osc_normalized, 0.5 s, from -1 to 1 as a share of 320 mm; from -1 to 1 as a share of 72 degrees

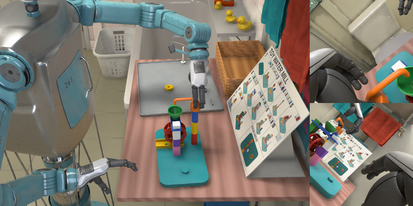R 310 -206 98, 60 30 -74, 66 34 67, 96, tips 15 -12 123, 21 106 124, 4 106 125. L 515 58 219, 0 0 -100, -24 97 0, 32, tips 15 -23 125, 21 -70 125, 4 -71 125. Base. Camera 579 -925 930, -16 79 -59, 98 18 -4

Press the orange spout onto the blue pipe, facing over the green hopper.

[0.000, 0.000, 0.000, 0.000, 0.000, 0.000, -1.00, 0.000, 0.000, 0.000, 0.000, 0.000, 0.000, 0.000, 0.000, 0.000, -0.008, 0.019, -0.005, -0.002, -0.005, -0.004, 0.78, 0.003, -0.028, -0.008, 0.001, 0.022, -0.004, 0.000, 0.012, -0.002, 0.000, 0.000, 0.000]
